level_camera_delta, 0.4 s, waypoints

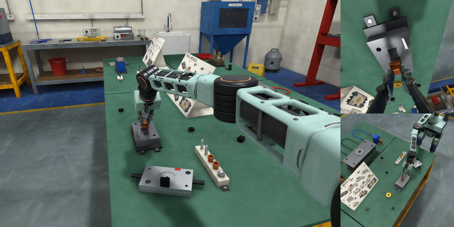R -110 457 885, -15 84 52, -96 0 -27, 19. Base. Camera 552, 0 43 90, 100 0 0

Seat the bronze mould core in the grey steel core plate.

R498510501501500501481 B500500500
